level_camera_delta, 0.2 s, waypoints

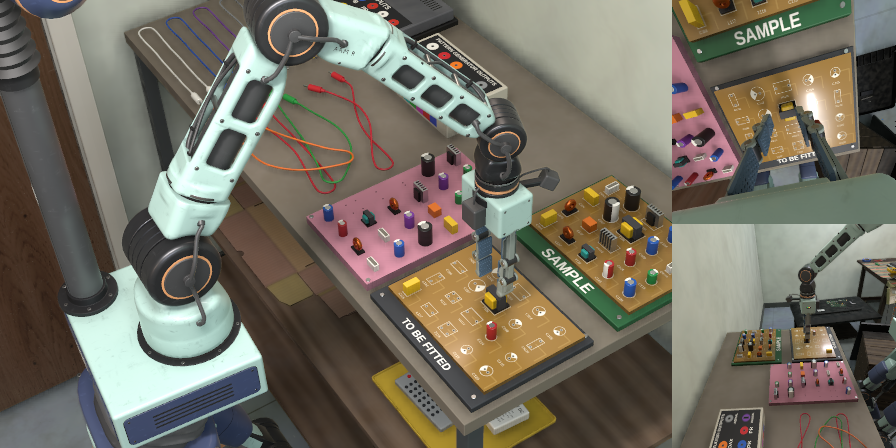R 151 1247 1204, 0 100 0, 51 0 -86, 41. Camera 1312, -5 68 73, 100 7 0

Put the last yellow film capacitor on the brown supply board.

R487499542500500500494
